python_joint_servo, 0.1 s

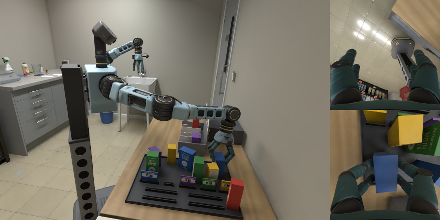R joints 73 56 -71 43 -110 97 14, 481 -576 938, -22 -12 -97, -86 49 14, 41, tips 19 -29 131, 19 28 131, -19 28 131, -19 -29 131. L joints 144 73 -111 105 -66 116 -56, 381 359 1221, 0 0 -100, 0 -100 0, 112, tips 19 66 131, 19 -66 131, -19 -66 131, -19 66 131. Torso joints 731. Base. Camera -73 -1109 1431, 41 85 -34, 90 -42 4
right.servo_j([1.270, 0.980, -1.233, 0.756, -1.916, 1.692, 0.248])
right.gripper.move(0.041)
right.move_thumb(0.019, -0.029, 0.131)
right.move_index(0.019, 0.028, 0.131)
right.move_middle(-0.019, 0.028, 0.131)
right.move_ring(-0.019, -0.029, 0.131)
left.servo_j([2.511, 1.269, -1.935, 1.825, -1.160, 2.019, -0.971])
left.gripper.move(0.112)
left.move_thumb(0.019, 0.066, 0.131)
left.move_index(0.019, -0.066, 0.131)
left.move_middle(-0.019, -0.066, 0.131)
left.move_ring(-0.019, 0.066, 0.131)
torso.move(0.731)
base.move(0.000, 0.000, 0.000)

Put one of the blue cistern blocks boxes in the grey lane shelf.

right.servo_j([1.271, 0.979, -1.233, 0.753, -1.916, 1.692, 0.247])
right.gripper.move(0.024)
right.move_thumb(0.019, -0.021, 0.130)
right.move_index(0.019, 0.016, 0.129)
right.move_middle(-0.019, 0.016, 0.128)
right.move_ring(-0.019, -0.017, 0.128)
left.servo_j([2.510, 1.268, -1.935, 1.824, -1.160, 2.019, -0.971])
